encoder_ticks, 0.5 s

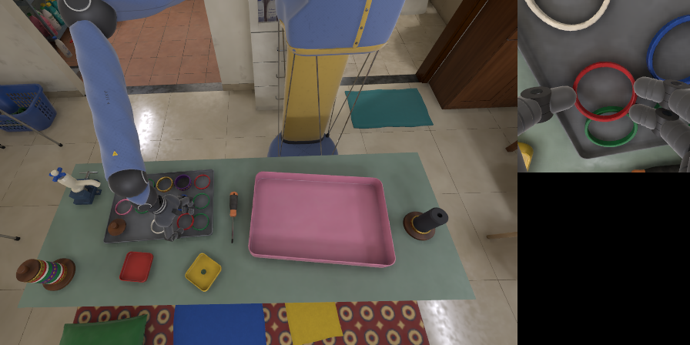R joints 88 62 -121 81 -55 12 -56, 720 -617 19, -1 15 -99, -97 24 5, 56, tips 0 -39 164, 15 39 166, -15 38 166. Torso joints 829. Base. Camera 997 -295 914, -48 -3 -88, 1 100 -4
3051,2757,669,2966,1422,2188,1411,56,0,-39,164,15,39,166,-15,38,166,829,0,0,2048

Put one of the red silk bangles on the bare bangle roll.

3079,2772,679,2994,1388,2182,1418,37,0,-36,163,15,36,166,-15,36,166,829,0,0,2048
